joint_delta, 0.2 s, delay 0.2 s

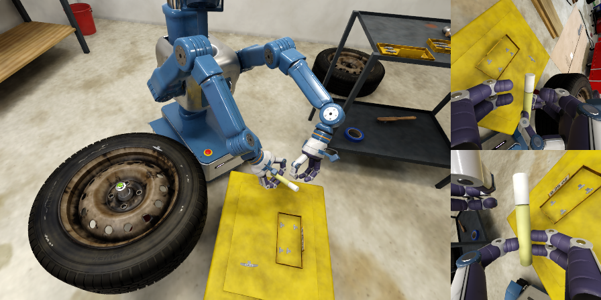R joints 144 -10 91 67 -38 44, 662 -45 537, 41 52 -75, 18 -85 -49, 12, tips 0 -16 129, 12 13 130, -12 13 129. L joints 129 -11 54 50 -59 73, 720 -23 587, 25 -62 -74, -18 -78 59, 37, tips 0 28 129, 12 -26 130, -12 -26 130. Torso joints 189. Camera 914 -479 1239, -52 38 -77, 56 83 3

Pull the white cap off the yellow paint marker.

R500499500500500500489t500521487i500481488m500482489 L494495494501505495500t500501500i500500500m500500500
